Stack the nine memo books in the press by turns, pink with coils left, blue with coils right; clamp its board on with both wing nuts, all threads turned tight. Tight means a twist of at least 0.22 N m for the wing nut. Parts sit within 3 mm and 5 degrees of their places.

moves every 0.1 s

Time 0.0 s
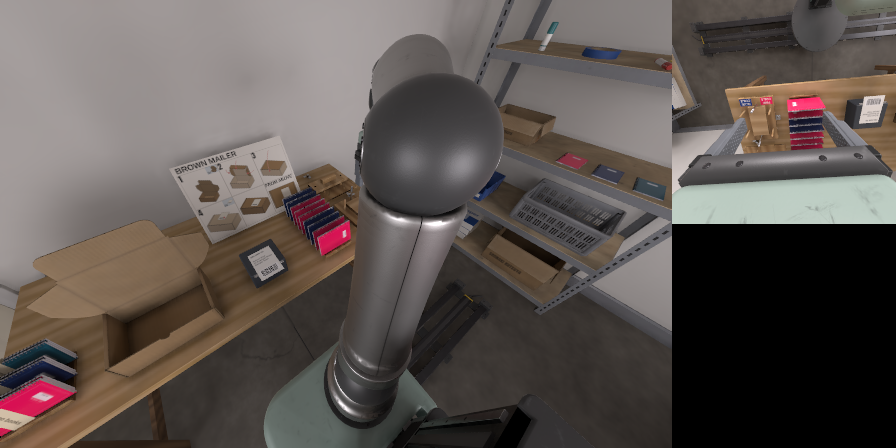C546 R528592378500600500420500439110e518525289

hold
B500497500
B500490500
B500479500
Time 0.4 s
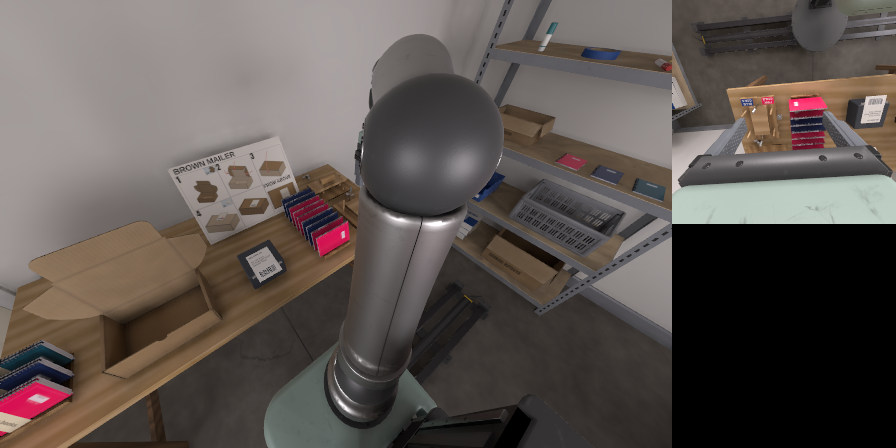C546 R528592378500600500420500440110e517525288

B500468500
B500459500
B500452500
B500445500
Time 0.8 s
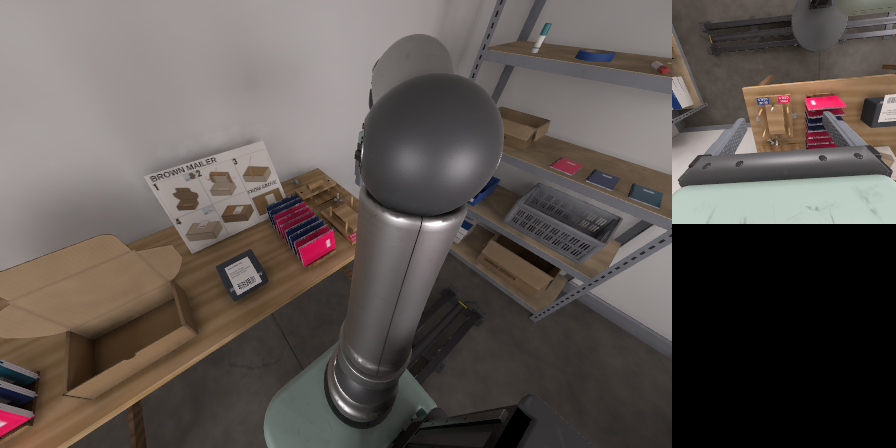C546 R528592378500600500420500440110e515525287

B500440500
B500436500
B500434500
B500434500
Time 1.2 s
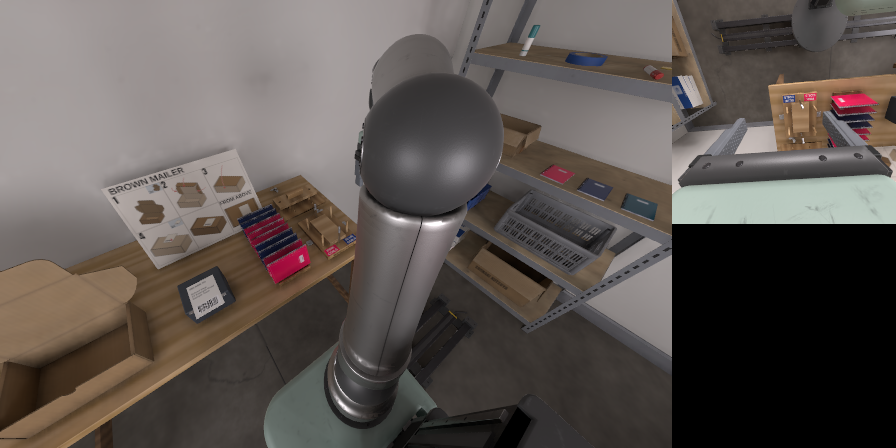C546 R528592378500600500420500440110e515525286

B500436500
B500439500
B500444500
B500450500
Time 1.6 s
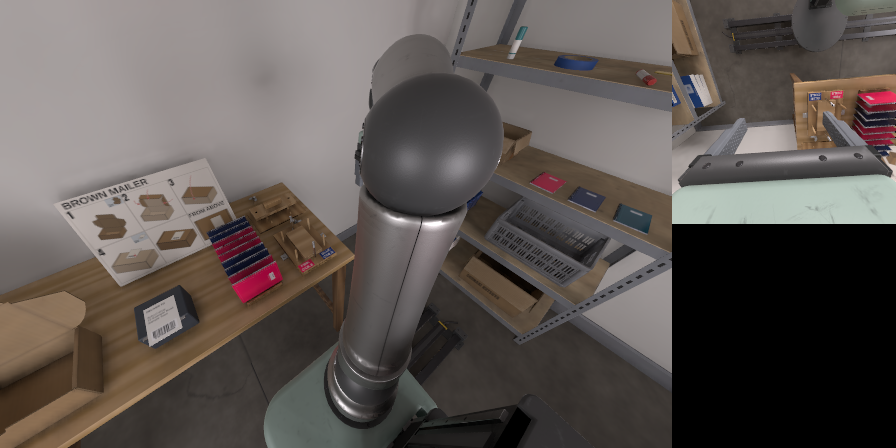C546 R528592378500600500420500439110e515525287

B500458500
B500466500
B500476500
B500486500
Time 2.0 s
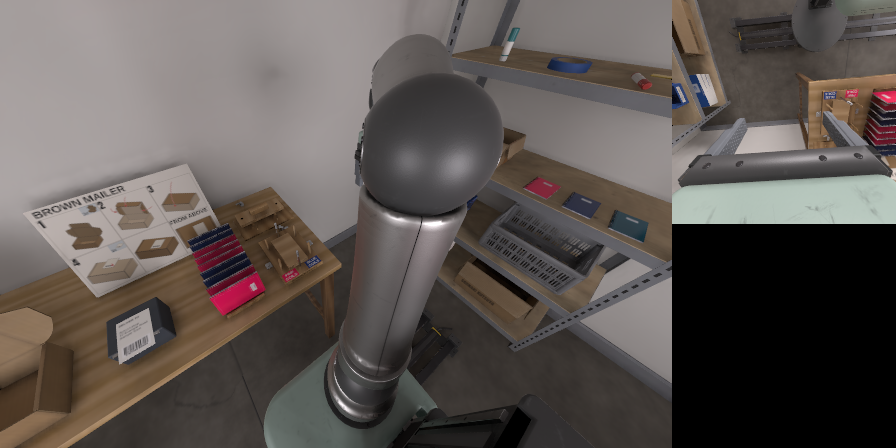C546 R528592378500600500420500439110e517525288

hold
hold
R489504495500505499500 B500500500
R477510491500510499500
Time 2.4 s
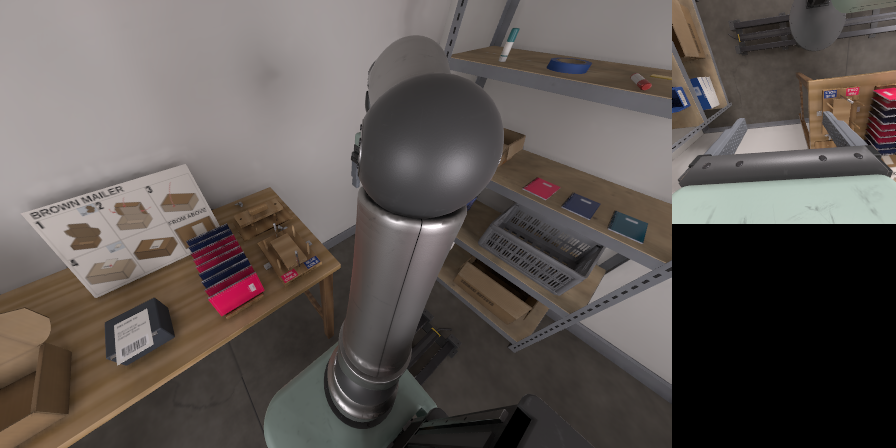C546 R525593377501600500417501444110e517525288

R465514486500515498500
R456518481499519497460
R450520479499521497460
R448521478500522497460
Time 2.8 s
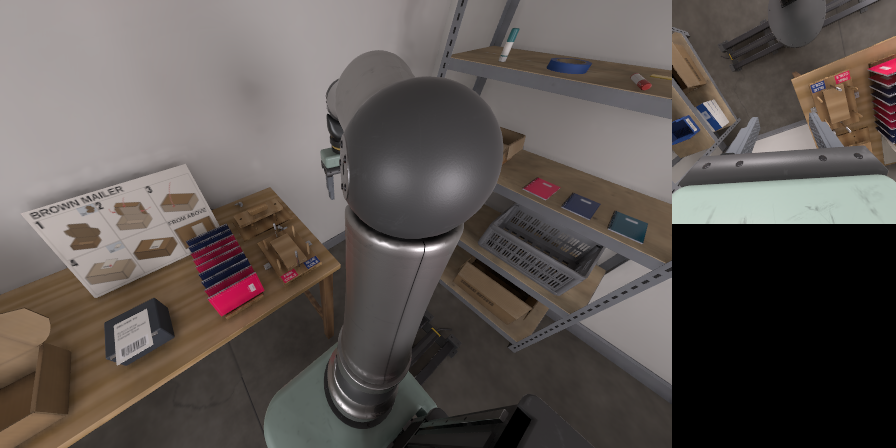C546 R505602369505600499405504470061e514524282

R448522478500523496460
R447522478499523497461
R447522478499523497500
R447521478500523497500
